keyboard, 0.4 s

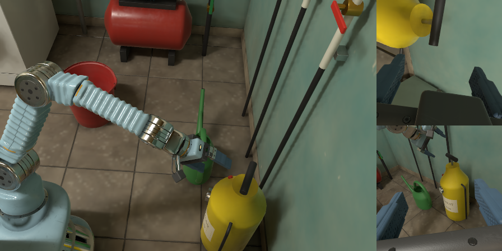R -184 778 183, 70 19 69, 71 -1 -71, 94. L 134 850 511, 75 67 0, 64 -72 -27, 94. Camera 1509, 6 79 61, 100 -7 0

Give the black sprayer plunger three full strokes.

esc
